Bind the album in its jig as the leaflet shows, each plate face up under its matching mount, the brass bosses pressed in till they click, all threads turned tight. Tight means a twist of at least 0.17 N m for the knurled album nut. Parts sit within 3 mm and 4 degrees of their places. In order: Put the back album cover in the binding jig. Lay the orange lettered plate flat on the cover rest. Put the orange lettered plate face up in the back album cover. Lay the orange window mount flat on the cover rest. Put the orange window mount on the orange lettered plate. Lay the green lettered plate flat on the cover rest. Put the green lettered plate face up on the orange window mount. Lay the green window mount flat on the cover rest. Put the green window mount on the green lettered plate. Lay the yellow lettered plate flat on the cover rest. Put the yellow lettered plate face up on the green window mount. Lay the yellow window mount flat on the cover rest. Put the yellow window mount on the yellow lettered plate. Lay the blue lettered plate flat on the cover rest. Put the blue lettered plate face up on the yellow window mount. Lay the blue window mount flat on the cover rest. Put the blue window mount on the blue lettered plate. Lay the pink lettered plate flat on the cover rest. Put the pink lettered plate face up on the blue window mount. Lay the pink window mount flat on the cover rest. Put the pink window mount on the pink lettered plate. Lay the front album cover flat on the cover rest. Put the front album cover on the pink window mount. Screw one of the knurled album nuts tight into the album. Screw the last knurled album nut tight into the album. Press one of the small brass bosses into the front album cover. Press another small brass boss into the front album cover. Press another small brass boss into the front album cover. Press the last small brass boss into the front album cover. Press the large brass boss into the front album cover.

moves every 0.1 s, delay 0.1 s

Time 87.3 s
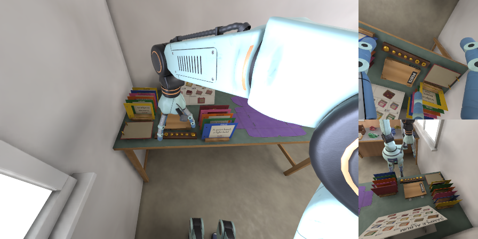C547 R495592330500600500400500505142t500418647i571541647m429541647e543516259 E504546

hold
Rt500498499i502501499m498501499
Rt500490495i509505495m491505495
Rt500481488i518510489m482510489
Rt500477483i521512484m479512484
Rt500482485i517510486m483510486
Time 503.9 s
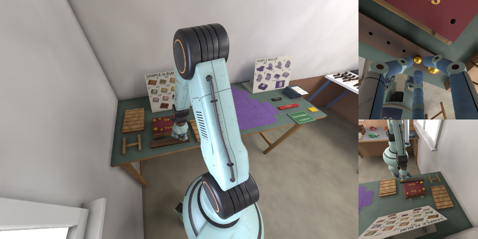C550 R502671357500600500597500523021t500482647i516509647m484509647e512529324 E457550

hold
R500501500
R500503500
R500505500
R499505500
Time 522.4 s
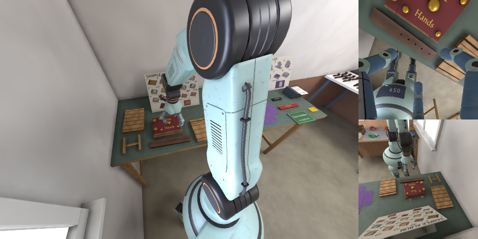C550 R494629358499600501595501532081t500452647i542524646m458524646e522512295 E457550

R505491491
hold
hold
hold
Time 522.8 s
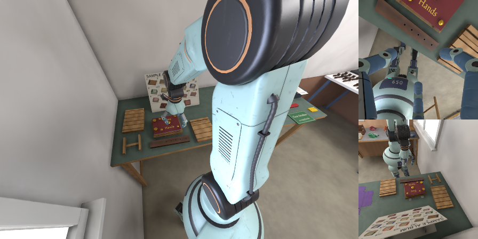C550 R496626354500600500595500532081t500452647i542524646m458524646e524511292 E457550

hold
hold
hold
hold
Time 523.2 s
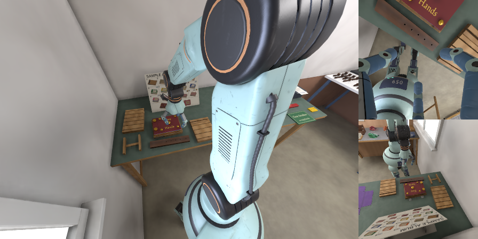C550 R496626354500600500595500532081t500452647i542524646m458524646e524511292 E457550

hold
hold
hold
hold
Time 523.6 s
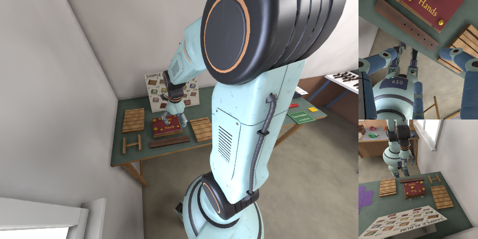C550 R496626354500600500595500532081t500452647i542524646m458524646e524511292 E457550

done
